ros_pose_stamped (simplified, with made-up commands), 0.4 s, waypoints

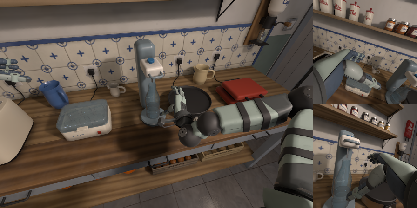R 540 -170 234, 80 32 -51, 60 -57 56, 81, tips 13 -22 97, 17 101 97, 3 101 98, -10 101 95. L 484 217 465, 52 -73 -44, -82 -57 -2, 81, tips 13 10 103, 18 -89 104, 3 -89 105, -11 -90 102. Camera 133 -20 629, 70 -18 -69, -25 -97 0
right_pose: {position: {x: 0.5399, y: -0.1701, z: 0.2345}, orientation: {x: 0.741, y: 0.455, z: 0.487, w: 0.081}}
right_gripper: {position: 0.0806}
right_thumb: {thumb_x: 0.0131, thumb_y: -0.0221, thumb_z: 0.0970}
right_index: {index_x: 0.0174, index_y: 0.1010, index_z: 0.0969}
right_middle: {middle_x: 0.0029, middle_y: 0.1009, middle_z: 0.0983}
right_ring: {ring_x: -0.0105, ring_y: 0.1012, ring_z: 0.0952}
left_pose: {position: {x: 0.4840, y: 0.2167, z: 0.4649}, orientation: {x: 0.749, y: -0.398, z: 0.474, w: 0.237}}
left_gripper: {position: 0.0806}
left_thumb: {thumb_x: 0.0126, thumb_y: 0.0103, thumb_z: 0.1033}
left_index: {index_x: 0.0178, index_y: -0.0890, index_z: 0.1043}
left_middle: {middle_x: 0.0034, middle_y: -0.0895, middle_z: 0.1053}
left_ring: {ring_x: -0.0106, ring_y: -0.0901, ring_z: 0.1021}

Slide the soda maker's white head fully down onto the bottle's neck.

right_pose: {position: {x: 0.5201, y: -0.1463, z: 0.2834}, orientation: {x: 0.647, y: 0.579, z: 0.438, w: 0.236}}
right_thumb: {thumb_x: 0.0131, thumb_y: -0.0223, thumb_z: 0.0969}
right_middle: {middle_x: 0.0030, middle_y: 0.1009, middle_z: 0.0982}
right_ring: {ring_x: -0.0104, ring_y: 0.1007, ring_z: 0.0954}
left_pose: {position: {x: 0.4837, y: 0.2165, z: 0.4651}, orientation: {x: 0.749, y: -0.398, z: 0.474, w: 0.236}}
